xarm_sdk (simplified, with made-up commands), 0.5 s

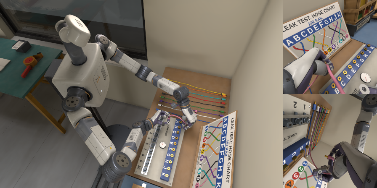R 529 -75 164, 96 6 -27, -7 100 0, 0, tips 15 37 103, 19 58 109, 6 46 63, -10 44 56, -22 42 51. L 617 -111 140, -21 -31 -93, -84 55 0, 0, tips 15 -42 124, 17 -51 125, 7 -45 63, -10 -43 56, -22 -42 51. Base. Camera 508 -630 1203, -15 57 -81, 99 14 -8
right.set_servo_cartesian([529.5, -74.8, 163.9, -179.6, 74.1, -175.7])
right.set_gripper_position(2)
right.move_thumb(15.2, 36.8, 103.0)
right.move_index(19.0, 58.5, 109.2)
right.move_middle(6.2, 45.7, 62.8)
right.move_ring(-10.4, 43.5, 56.1)
right.move_little(-22.1, 42.4, 50.7)
left.set_servo_cartesian([617.1, -111.2, 139.9, 179.9, -22.0, -123.1])
left.set_gripper_position(0)
left.move_thumb(14.6, -41.9, 124.0)
left.move_index(16.7, -51.3, 125.2)
left.move_middle(6.5, -44.9, 62.7)
left.move_ring(-10.3, -43.2, 55.8)
left.move_little(-22.1, -42.2, 50.8)
base.move(0.0, 0.0, 0.0)

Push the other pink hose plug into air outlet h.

right.set_servo_cartesian([529.4, -75.5, 164.0, -179.7, 74.1, -175.8])
right.set_gripper_position(4)
right.move_thumb(17.1, 46.6, 98.4)
right.move_index(20.8, 45.4, 101.1)
right.move_middle(6.2, 45.6, 62.8)
right.move_little(-21.6, 42.4, 50.7)
left.set_servo_cartesian([617.0, -111.9, 139.9, 179.9, -22.1, -123.1])
left.move_thumb(16.6, -54.3, 119.2)
left.move_index(18.7, -39.3, 120.2)
left.move_middle(6.5, -44.9, 62.6)
left.move_ring(-10.8, -43.7, 55.5)
left.move_little(-21.6, -41.7, 51.2)
base.move(0.0, 0.0, -11.2)
